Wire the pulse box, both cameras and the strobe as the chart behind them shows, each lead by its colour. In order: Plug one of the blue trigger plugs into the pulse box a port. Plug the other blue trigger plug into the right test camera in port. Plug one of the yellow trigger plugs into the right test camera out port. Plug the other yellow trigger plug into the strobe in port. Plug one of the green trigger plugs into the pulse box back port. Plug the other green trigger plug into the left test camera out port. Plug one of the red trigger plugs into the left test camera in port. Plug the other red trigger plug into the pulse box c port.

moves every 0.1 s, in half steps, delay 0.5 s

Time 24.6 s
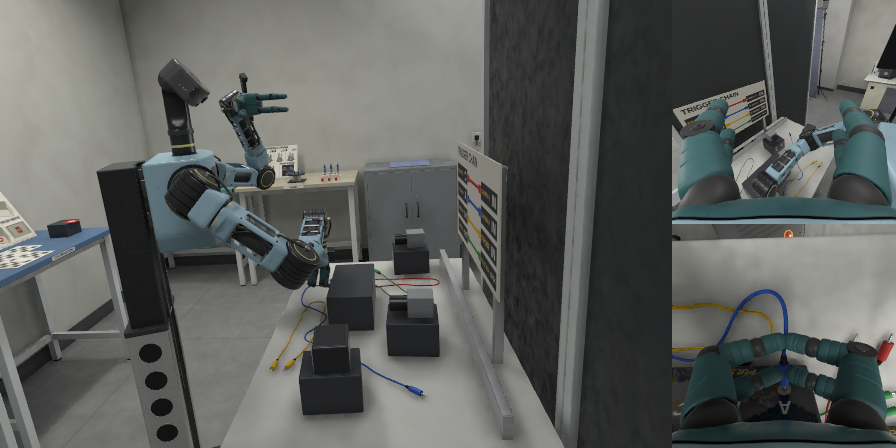C515 R476639568497600500510500600000t519495610i519507610m481509608r481491608e470589492 L448499577559507419419504442112t519566631i519434631m481434631r481566631e422560660

R521502494
R521502494
R521502496500502500500
R519502495
hold
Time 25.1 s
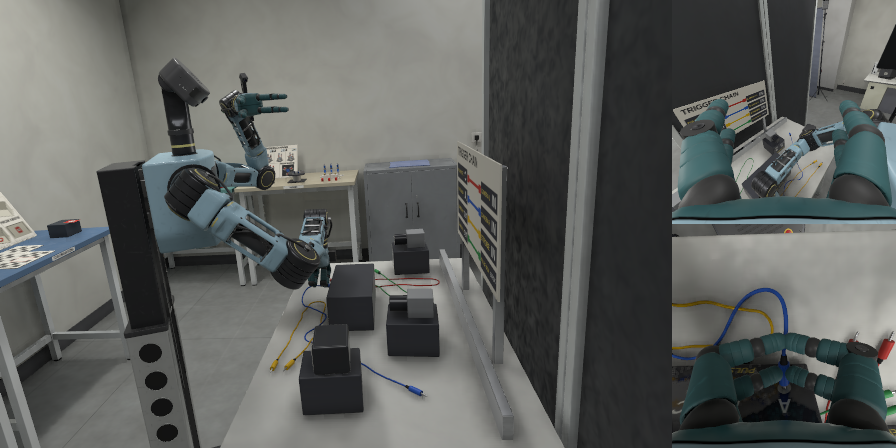C515 R477639568497600500510500600000t519495610i519507610m481509608r481491608e470589492 L448499577559507419419504442112t519566631i519434631m481434631r481566631e422560660

hold
R505502495
R501502496
R499502496
hold
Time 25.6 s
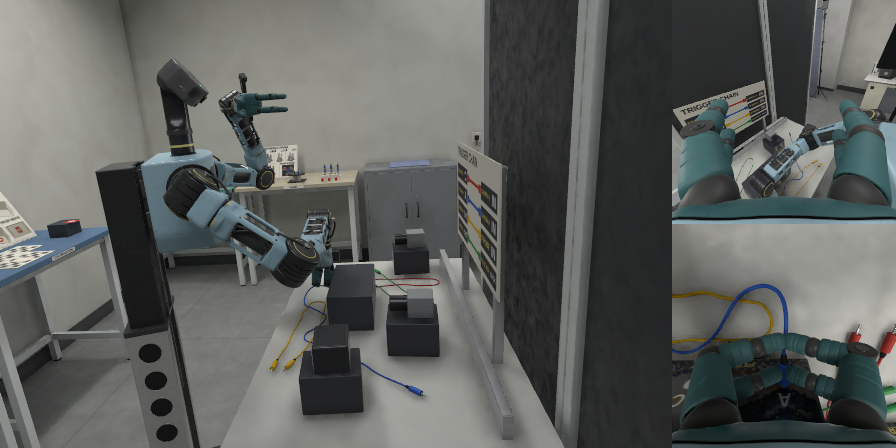C515 R479639568497600500510501600000t519495610i519507610m481509608r481491608e470589492 L448499577559507419419504442112t519566631i519434631m481434631r481566631e422560660

hold
hold
R501500496t500510490i500484486m500487489r500513489
Rt500502495i500494493m500494495r500506495
R503498496t500492498i500505498m500504500r500497500
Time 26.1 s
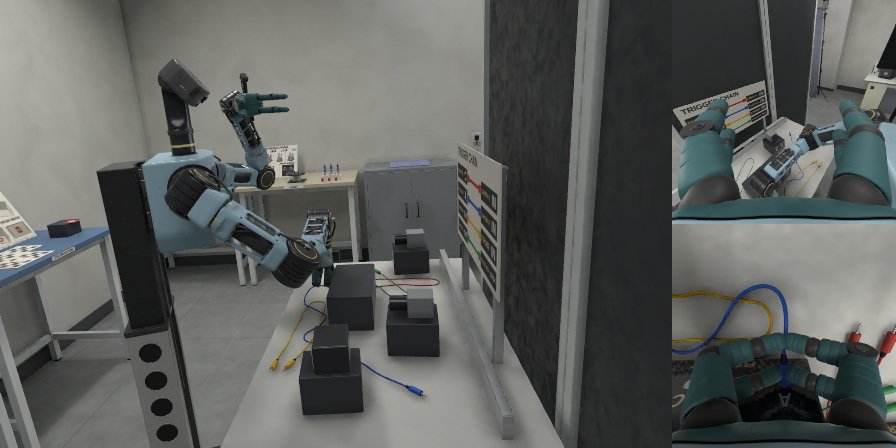C515 R479639568497600500510500599000t519495610i519507610m481509608r481491608e470589492 L448499577558507419419504442112t519566631i519434631m481434631r481566631e422560660

R501492496t500490499i500510499m500507501r500493501
R499472494t500490501m500508502r500492502
R496446491i500507501
R500412476505504497500t500498501m500502501r500498501e519474475
R509388459512510490500i500501501e532452447
R520384433520514477500e527448407
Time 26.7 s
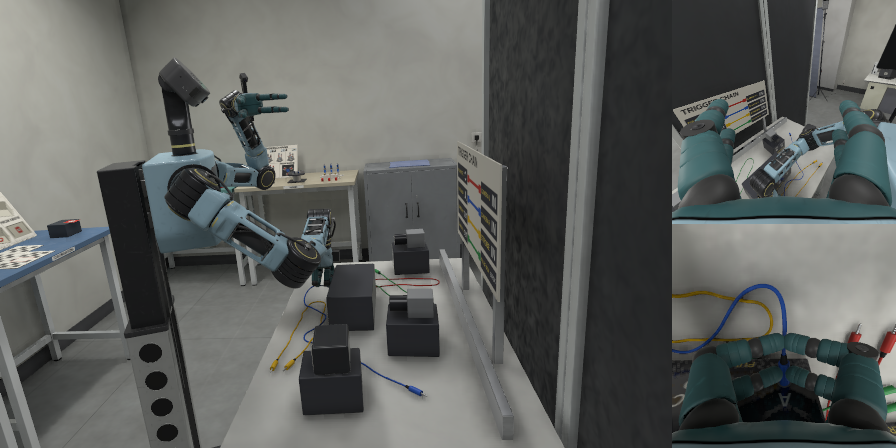C515 R479639568497600500510501599000t519493608i519507608m481509608r481491607e470589492 L448499577559507419419504442112t519566631i519434631m481434631r481566631e422560660

R532396410528518466500e508454375
R540416391527520462500
R546432380523522461500
R549448373515522464500
R552462367508522469500
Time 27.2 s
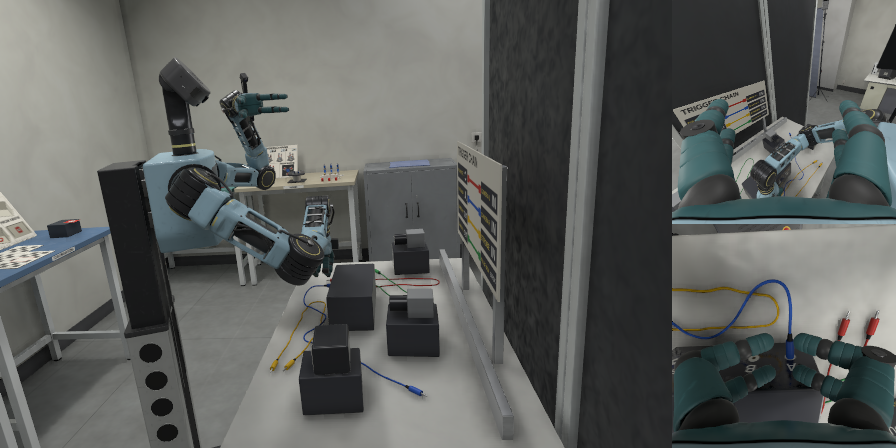C515 R480626565499600503513497599016t519484609i519516609m481516609r481484609e473585488 L448499577558507419419504442112t519566631i519434631m481434631r481566631e421560660

R555474364501522472500
R555484364496522477500
R555494362492524478500
R555502364489524480500
R555508364489524482500
